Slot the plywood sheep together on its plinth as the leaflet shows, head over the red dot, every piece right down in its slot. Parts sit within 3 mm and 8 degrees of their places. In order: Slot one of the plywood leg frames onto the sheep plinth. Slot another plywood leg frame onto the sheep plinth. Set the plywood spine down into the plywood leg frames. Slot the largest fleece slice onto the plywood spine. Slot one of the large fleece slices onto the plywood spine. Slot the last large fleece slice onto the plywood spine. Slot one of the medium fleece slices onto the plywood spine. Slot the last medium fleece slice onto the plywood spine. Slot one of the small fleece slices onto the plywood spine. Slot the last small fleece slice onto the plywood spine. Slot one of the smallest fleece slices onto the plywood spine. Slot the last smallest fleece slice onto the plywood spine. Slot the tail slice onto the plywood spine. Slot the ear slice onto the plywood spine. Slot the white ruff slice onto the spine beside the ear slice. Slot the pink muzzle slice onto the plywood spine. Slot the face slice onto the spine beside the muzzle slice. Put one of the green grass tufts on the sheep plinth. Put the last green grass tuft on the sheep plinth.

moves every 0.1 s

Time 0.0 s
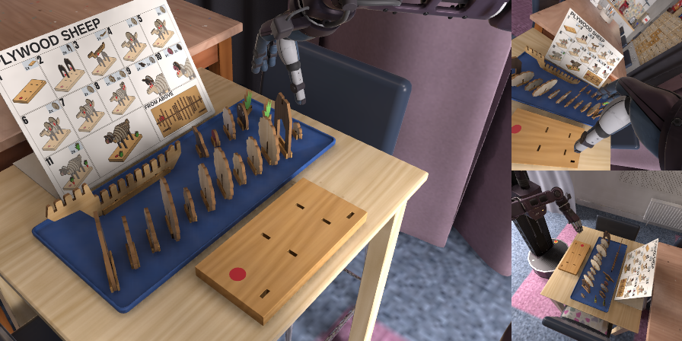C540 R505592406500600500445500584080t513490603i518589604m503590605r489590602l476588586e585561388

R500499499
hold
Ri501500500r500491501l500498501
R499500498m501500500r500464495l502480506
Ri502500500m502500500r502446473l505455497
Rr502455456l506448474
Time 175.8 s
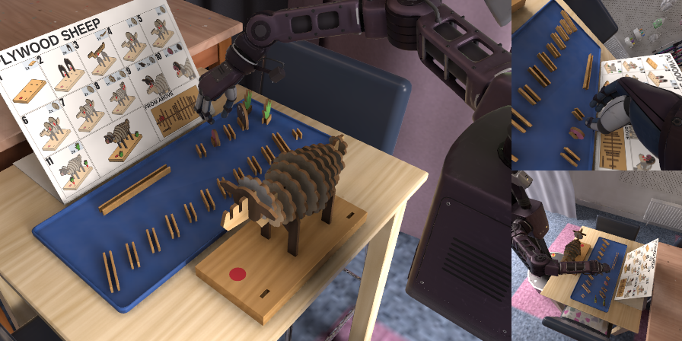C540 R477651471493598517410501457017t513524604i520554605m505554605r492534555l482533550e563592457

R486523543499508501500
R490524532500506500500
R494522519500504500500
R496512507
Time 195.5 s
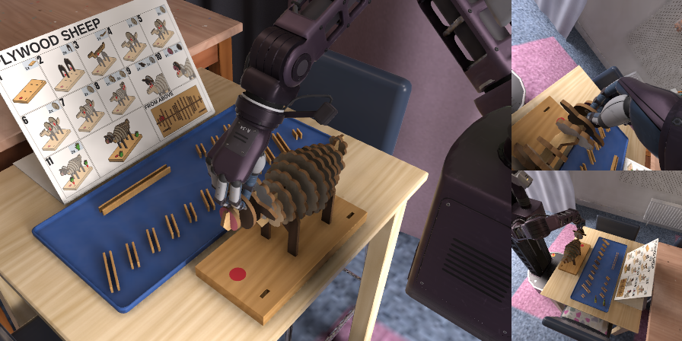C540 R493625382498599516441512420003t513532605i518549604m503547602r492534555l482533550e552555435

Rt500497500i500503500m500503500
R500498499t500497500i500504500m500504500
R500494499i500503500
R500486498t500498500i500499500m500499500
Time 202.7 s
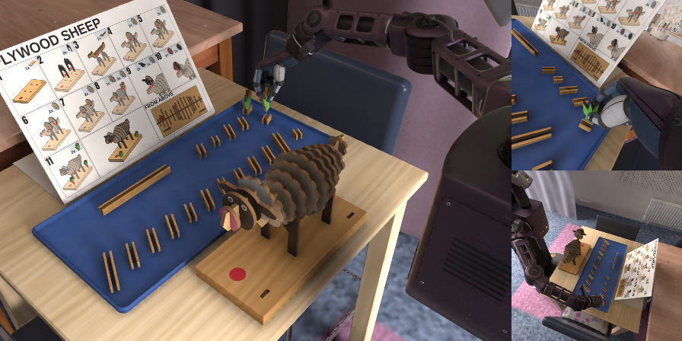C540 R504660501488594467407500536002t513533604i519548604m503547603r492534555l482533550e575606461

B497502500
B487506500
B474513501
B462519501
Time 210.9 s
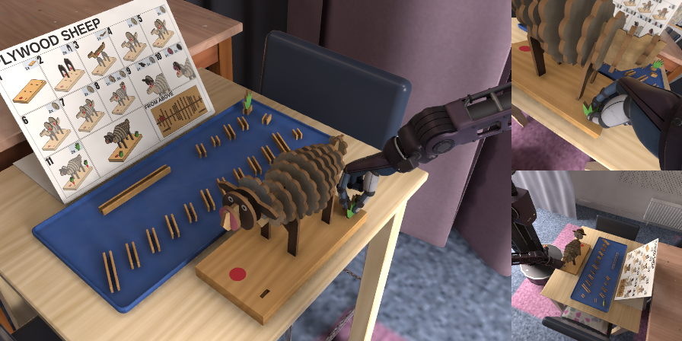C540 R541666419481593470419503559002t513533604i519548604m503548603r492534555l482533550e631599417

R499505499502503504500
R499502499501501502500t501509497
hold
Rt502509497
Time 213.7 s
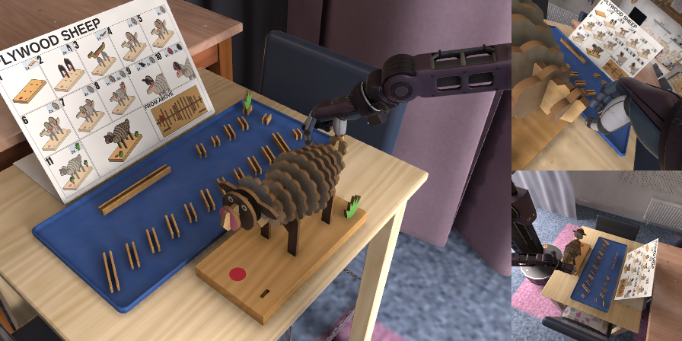C540 R525651447484599494411488543017t513524604i520554605m505554605r492534555l482533550e618595420

R458497518503497494500
R470498512
R486499505
R498499501501500500500
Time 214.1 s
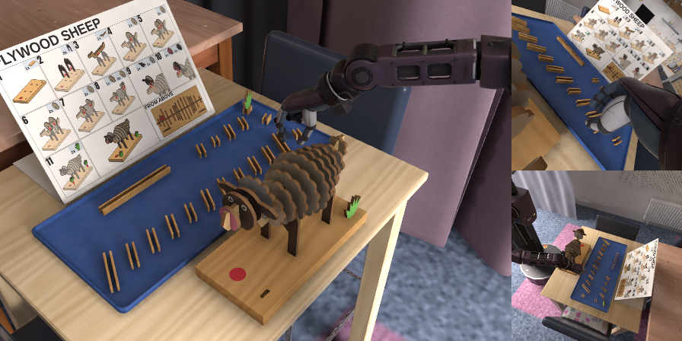C540 R516651451489599496409492541017t513524604i520554605m505554605r492534555l482533550e603596420

R501499499
hold
R499500498
hold
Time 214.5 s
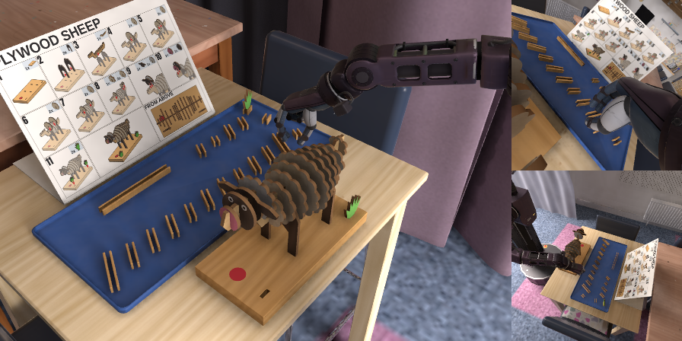C540 R515651451489599496409491541017t513524604i520554605m505554605r492534555l482533550e603596420

hold
R500500498
hold
R500499498
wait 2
B501499500
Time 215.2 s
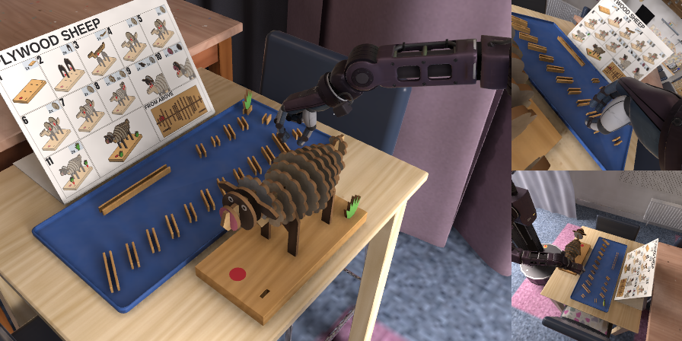C540 R515651451489599496409492541017t513524604i520554605m505554605r492534555l482533550e603596420

B507496500
B517489500
B529481500
B539474500
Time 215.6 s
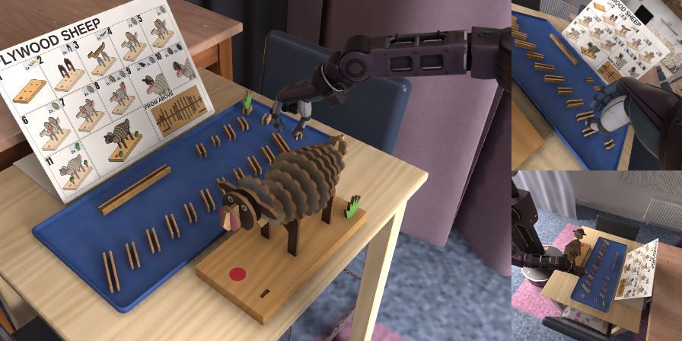C540 R513650461489599496409491541017t513524604i520554605m505554605r492534555l482533550e601596428

B547470500
R499501500 B550468501
B550468501
B547470501
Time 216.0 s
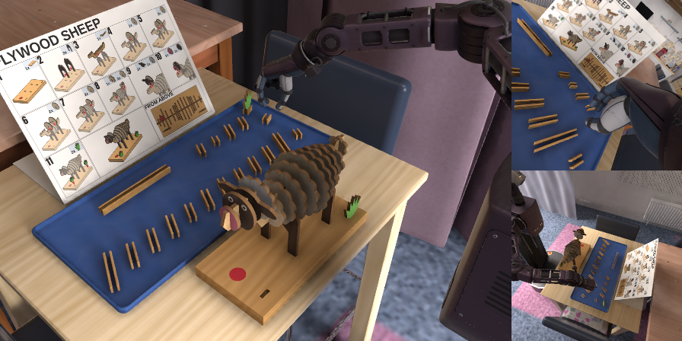C540 R505651486489599496409492541017t513524604i520554605m505554605r492534555l482533550e593596452

B541473500
B532479500
B521487500
B509494500
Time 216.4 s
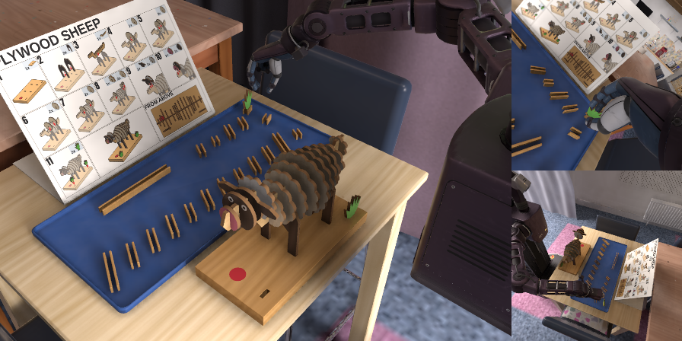C540 R501651500489599496409492541017t513524604i520554605m505554605r492534555l482533550e589595468

hold
hold
hold
hold
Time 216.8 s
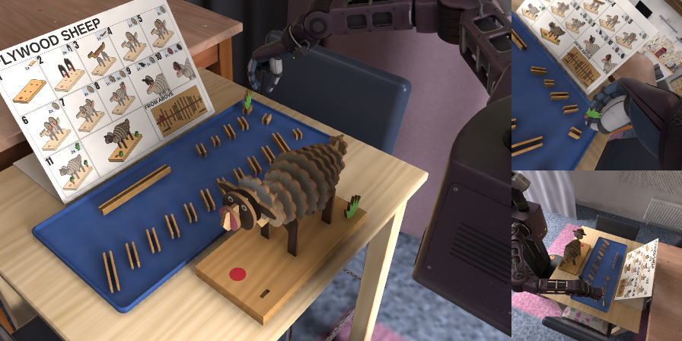C540 R501651499489599496409491540017t513524604i520554605m505554605r492534555l482533550e589596469

hold
hold
hold
R495501505501499498500
R489503513502498496500
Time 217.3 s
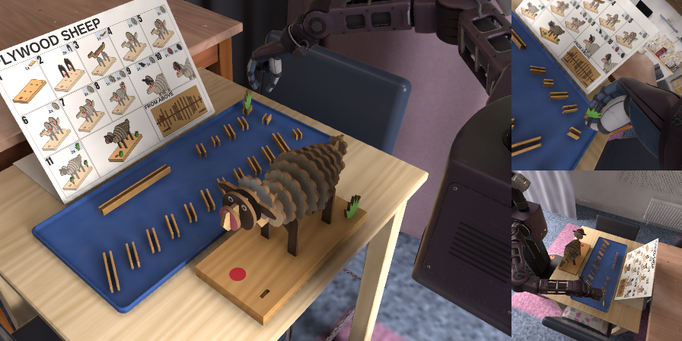C540 R501651500490599496409492540017t513524604i520554605m505554605r492534555l482533550e587596468

R484506519502498494500
R482506522502498494500
R484505519503498495500
R488504514503498496500
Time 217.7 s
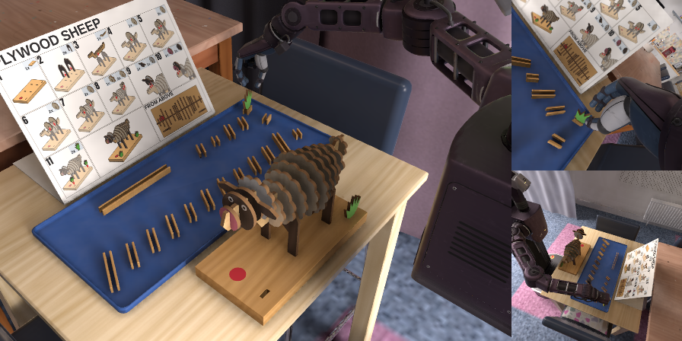C540 R494654509498600498407499537017t513524604i520554605m505554605r492534555l482533550e572600466

R494501507
R498500502
hold
hold
hold
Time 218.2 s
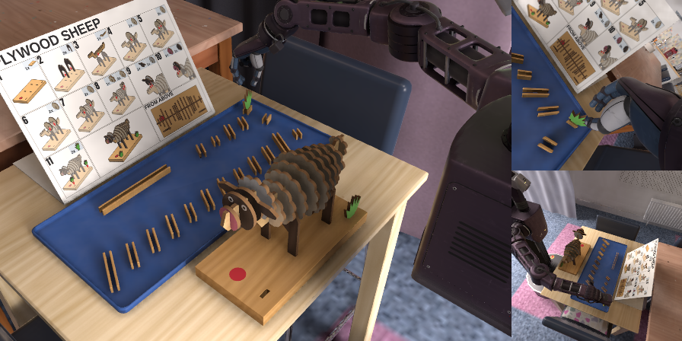C540 R492654511500600500407500536017t513524604i520554605m505554605r492534555l482533550e567602464

R500506499500500499500
R500514499
R499522498
R500525499500499500500
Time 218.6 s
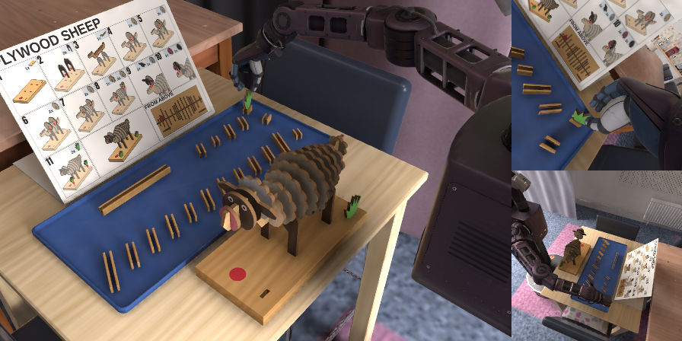C540 R492660511501600500407501536017t513524604i520554605m505554605r492534555l482533550e566605464

R501523499
R500516499
R500508498
hold
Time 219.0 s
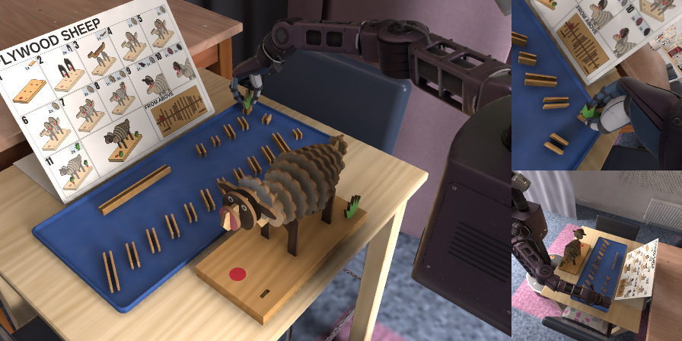C540 R492667511501600499406501535017t513524604i520554605m505554605r492534555l482533550e564610462

R501500499
hold
hold
Rt499505500i499496499m499495498
Rt500506500i499495499
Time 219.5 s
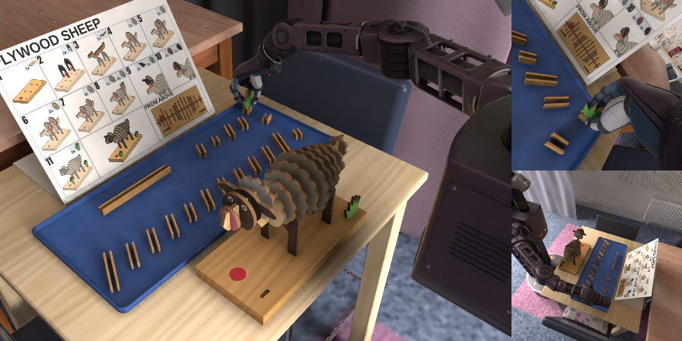C540 R492668511501600500406501535016t512525604i519554605m505554605r492534555l482533550e564610462

Rt500506499
Rt501507499i499495499m499496498
Rt501508499i499495499m499496498
Rt501507499i499495498m499496498
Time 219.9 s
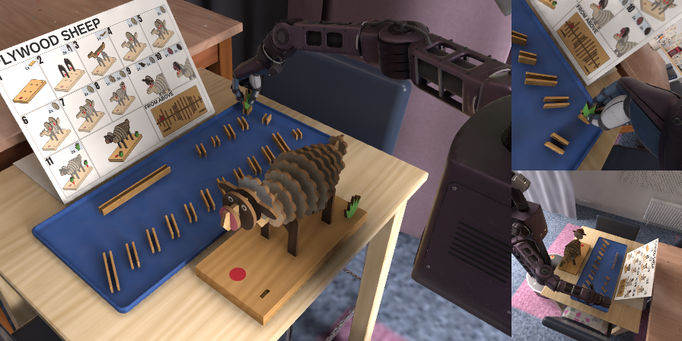C540 R492668511501600500406501535004t513532604i518548604m504548602r492534555l482533550e564610462

Rt501508498m500496498
Rt501510496i500495498
Ri500496499m500496498
hold
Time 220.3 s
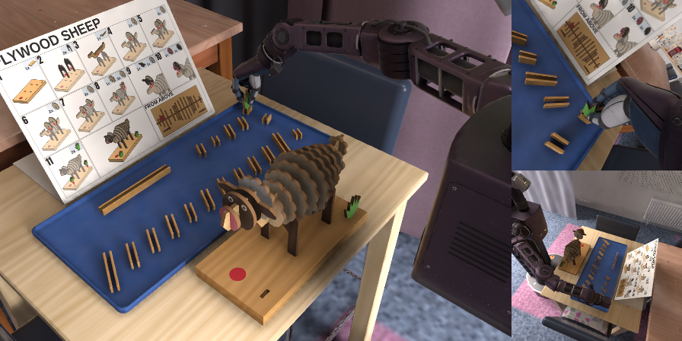C540 R492668511501600500406501535002t513533604i518548604m503547602r492534555l482533550e564610462

Rt501509497
Ri499495498
hold
hold
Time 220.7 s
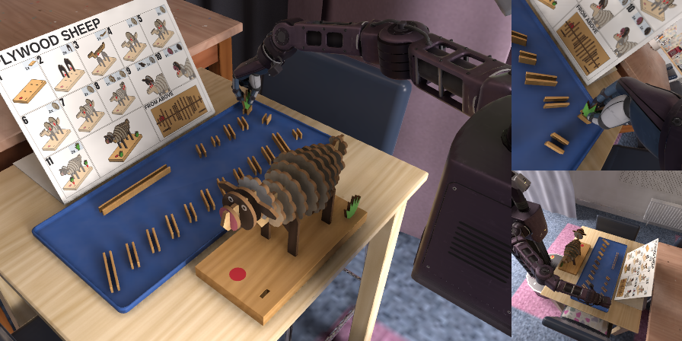C540 R492668511501600500406501535002t513533604i518548604m503547602r492534555l482533550e564610462

hold
R500498499
hold
hold
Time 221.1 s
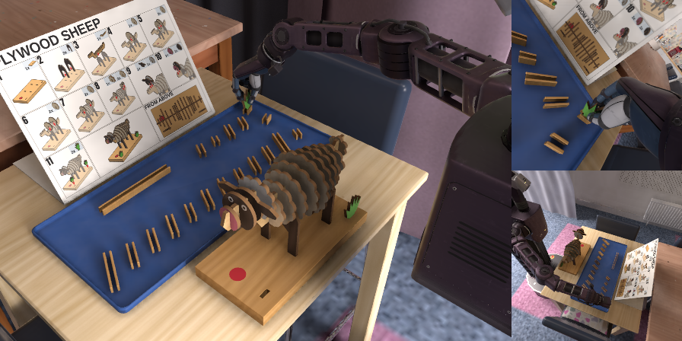C540 R492667511501600500406501535002t513533604i517548604m503547602r492534555l482533550e564610462

hold
R501492499
R501486499
R500480499
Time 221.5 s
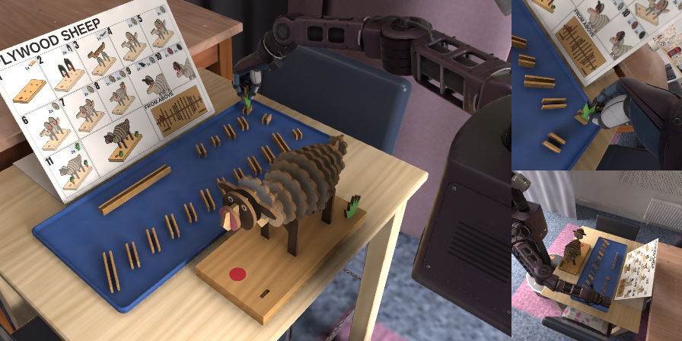C540 R493664511501600500406501535002t513533604i517548604m503547602r492534555l482533550e565608463

R500479498
R500486498e502488501
Re500494500
hold
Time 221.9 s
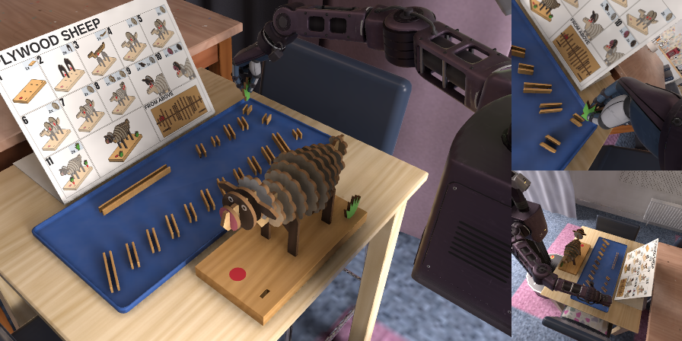C540 R492659511501600500406501535002t513533604i517548604m503547601r492534555l482533550e566604464

hold
hold
B497500500
B488500500
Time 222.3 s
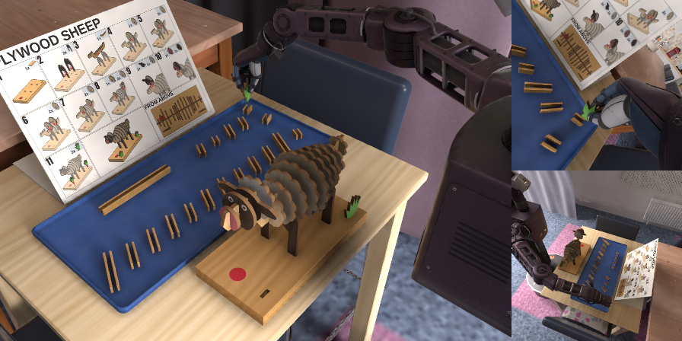C540 R493660511501600499406501535002t513533604i517548604m503547601r492534555l482533550e566604463

B474499500
B461498501
B451498501
B444498501
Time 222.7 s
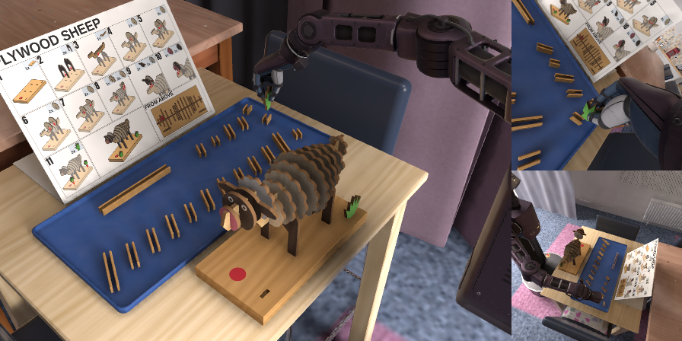C540 R507659499501600500406501535002t513533604i517548604m503547601r492534555l482533550e578604454

B439497501
B438497501
B439497500
B444498500
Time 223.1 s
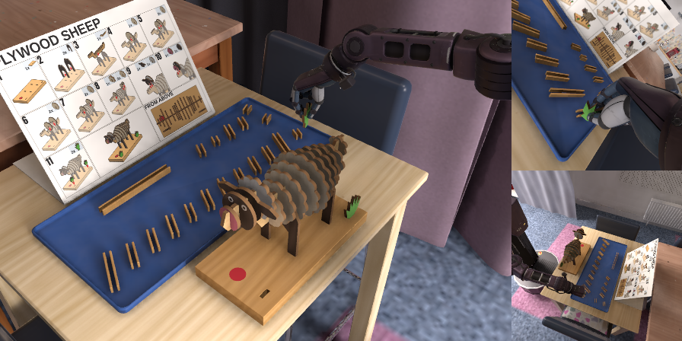C540 R530659481500600500406500535002t513533604i517548604m503547601r492534555l482533550e603605434

B452498501
B462499501
B475499500
B489499500
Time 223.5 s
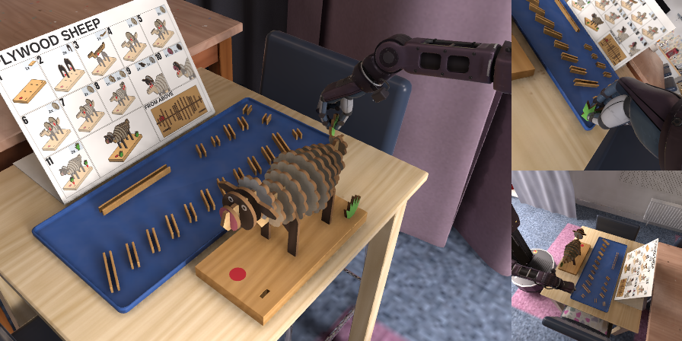C540 R539659473500600500406500534002t513533604i517548604m503547601r492534555l482533550e611605427

hold
hold
hold
hold
